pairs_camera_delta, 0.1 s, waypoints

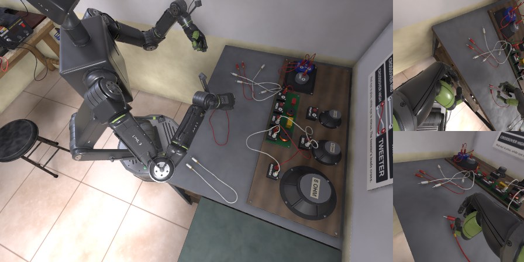R 130 -139 937, 3 6 100, 98 -20 -2, 4, tips 17 33 106, 18 61 108, 6 44 74, -10 40 66, -22 40 59. L 24 -399 986, 16 99 -1, -63 9 -77, 4, tips 17 -33 107, 18 -61 108, 7 -43 74, -10 -40 66, -21 -40 59. Base. Camera 807, -9 -46 -88

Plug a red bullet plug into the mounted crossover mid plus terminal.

R: position x=+7 y=+0 z=+34 rotation rx=-0.5 ry=-3.5 rz=-5.2 grip=-4 thumb thumb_x=+0 thumb_y=+4 thumb_z=+0 index index_x=+1 index_y=-10 index_z=-1 middle middle_x=+0 middle_y=+0 middle_z=+0 ring ring_x=+0 ring_y=+0 ring_z=-1 little little_x=+0 little_y=+0 little_z=+0 | L: position x=+0 y=+0 z=+0 rotation rx=+0.3 ry=+0.6 rz=+0.3 grip=-1 thumb thumb_x=+0 thumb_y=+1 thumb_z=+0 index index_x=+0 index_y=+0 index_z=+0 middle middle_x=+0 middle_y=+0 middle_z=-1 little little_x=+1 little_y=+0 little_z=-1 | base forward=+0 left=+0 turn_left=+0.0
